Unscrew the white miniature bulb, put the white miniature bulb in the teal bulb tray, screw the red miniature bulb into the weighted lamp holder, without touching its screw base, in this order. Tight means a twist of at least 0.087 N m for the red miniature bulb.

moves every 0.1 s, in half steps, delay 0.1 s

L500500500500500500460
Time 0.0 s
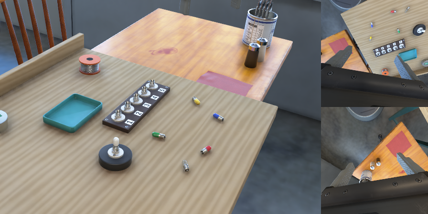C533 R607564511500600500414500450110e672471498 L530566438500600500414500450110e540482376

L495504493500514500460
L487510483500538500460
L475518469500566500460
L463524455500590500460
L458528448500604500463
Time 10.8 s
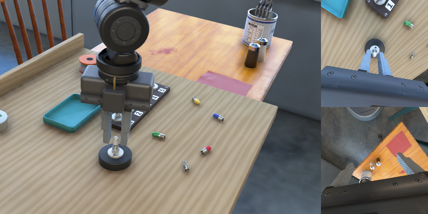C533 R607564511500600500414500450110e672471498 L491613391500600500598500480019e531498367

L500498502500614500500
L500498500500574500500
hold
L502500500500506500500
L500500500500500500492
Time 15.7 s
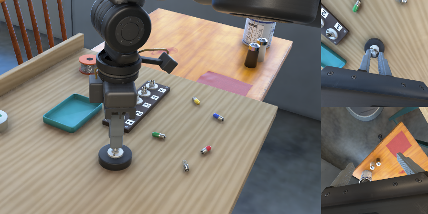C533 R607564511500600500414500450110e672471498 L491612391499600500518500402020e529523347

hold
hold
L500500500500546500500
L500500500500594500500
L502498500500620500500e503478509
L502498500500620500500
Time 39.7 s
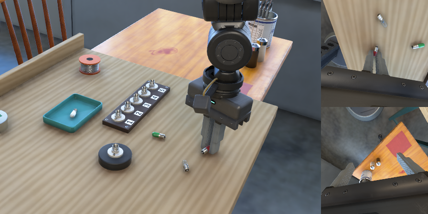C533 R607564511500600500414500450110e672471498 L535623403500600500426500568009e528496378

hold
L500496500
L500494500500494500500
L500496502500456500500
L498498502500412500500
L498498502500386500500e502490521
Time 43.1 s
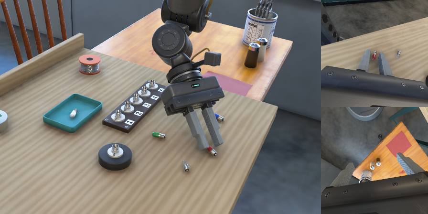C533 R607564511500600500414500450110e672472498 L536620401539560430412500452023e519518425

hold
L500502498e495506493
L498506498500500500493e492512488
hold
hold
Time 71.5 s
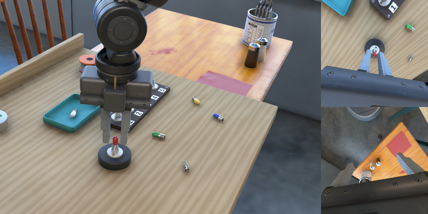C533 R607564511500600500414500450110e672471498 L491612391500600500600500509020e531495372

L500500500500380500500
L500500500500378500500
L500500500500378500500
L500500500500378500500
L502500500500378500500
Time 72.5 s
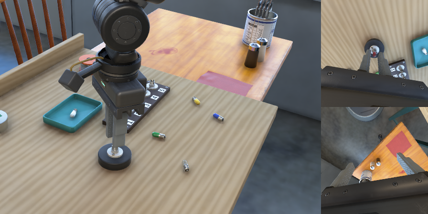C533 R607564511500600500414500450110e672472498 L491612391500600500445499583020e531504359

L500498498500380500500
L500500498500380500500
L502500500500380500500
L502500500500380498500
L500498500500378500500
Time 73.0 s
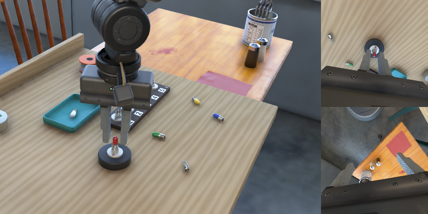C533 R607564511500600500414500450110e672471498 L491612391500600500400500496020e531511353

L500500500500378500500e497518491
L500500500500380500500
L502500500500380498500
L502498500500380498500
L500498500500386500500
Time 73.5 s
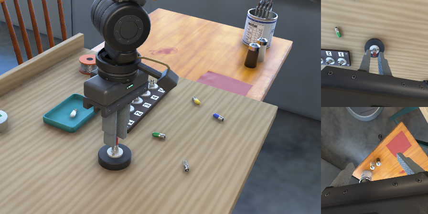C533 R607564511500600500414500450110e672472498 L491612391500600500453500412020e530516350

L500500500500426500500
L500500500500468500500
hold
L500498500500500500481
hold
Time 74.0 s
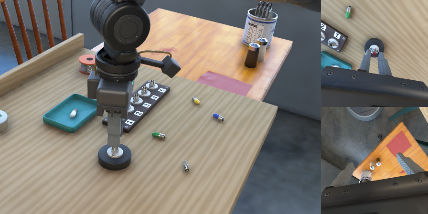C533 R607564511500600500414500450110e672472498 L491612391500600500495500400020e530518349

hold
hold
L502500500
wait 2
L502502500500544500500
L502504500500588500500
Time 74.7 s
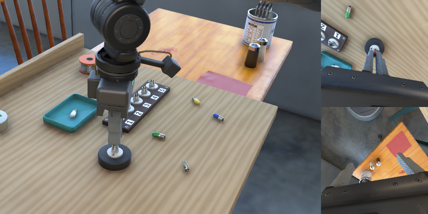C533 R607564511500600500414500450110e672472498 L491612391500600500495500400008e530518349

L502504500500614500500
L500506500498616500500
L500506500498616500500
L500506500498616500500e499476516
L500506500500618500500
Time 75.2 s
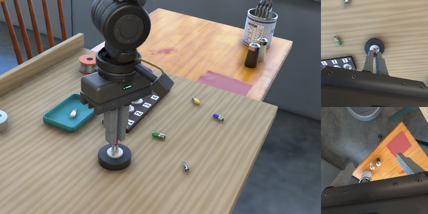C533 R608564511500600500414500450110e672472498 L491612391500600500420500440008e530515351

L500506498500618500500
L500506498498618500500
L500506500498616500500
L500506500498618500500
L500506500500618500500
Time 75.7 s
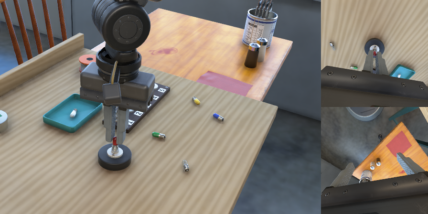C533 R608564511500600500414500450110e672471498 L491612391500600500406500534008e530509355

L500506500500618500500
L500506500500618500500e500476524
L498506500500618500500
L498506500500616500500
L498506500500618500500
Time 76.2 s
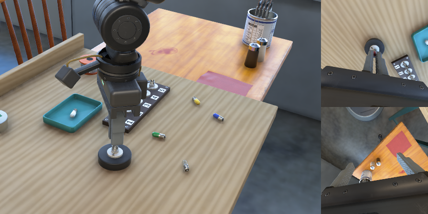C533 R608564511500600500414500450110e672471498 L491612391500600500478500598008e531503360

L500506500500618500500
L500506500500616500500
L500508502500616500500
L500510502500618500500
L500510502500618500500
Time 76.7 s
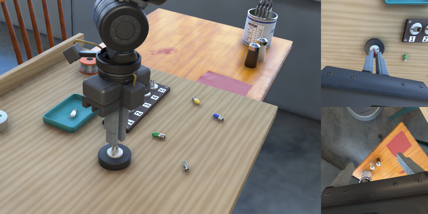C533 R608564511500600500414500450110e672471498 L491612391500600500570500571008e531498366

L500510502500610500500
L500510502500602500500e498488532
L500510502500592500500
L500508502500582498500
L500508500500574498500
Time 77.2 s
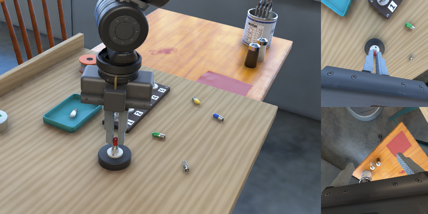C533 R608564511500600500414500450110e672472498 L491612391499600500599501489008e531494373

L500508500500568500500
L500508500500562500500
L500506500500556500500
L500506500500536498500
hold
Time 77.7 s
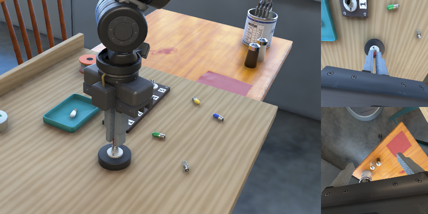C533 R608564511500600500414500450110e672471498 L491613391500600500578500437008e531493378

hold
hold
L500502500
L500500500500500500518
hold
hold
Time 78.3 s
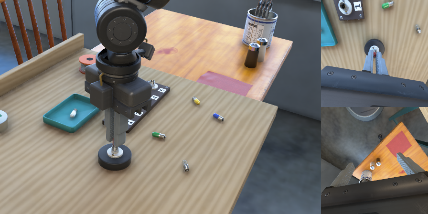C533 R607564511500600500414500450110e672472498 L491613391500600500573500432008e531493378

L500498500
hold
hold
L500498500
L500484500
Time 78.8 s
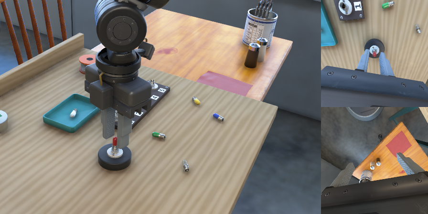C533 R607564511500600500414500450110e672471498 L491612391500600500573500432026e531492378

L500466500
L506442501
L512424502
L518414501
L522418500e553454477
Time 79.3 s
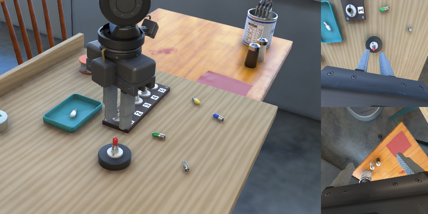C533 R607564511500600500414500450110e672471498 L492600391500600500573500432026e537486378

L522434502e543470463
L516452501e531484463
L508476499
L502490500
hold
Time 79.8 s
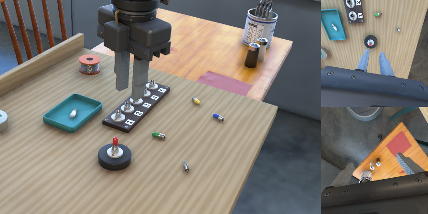C533 R607564511500600500414500450110e672471498 L496588391500600500573500432026e546478372

hold
hold
hold
hold
hold
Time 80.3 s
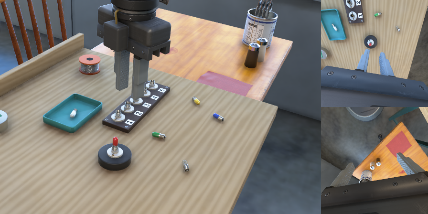C533 R607564511500600500414500450110e672471498 L496587391500600500573500432026e546478372

hold
hold
hold
hold
hold
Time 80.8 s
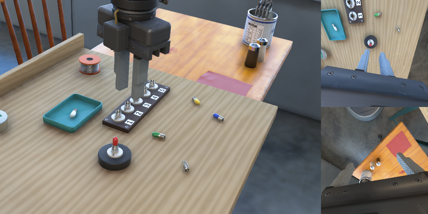C533 R607564511500600500414500450110e672471498 L496588391500600500573500432026e546478372

done
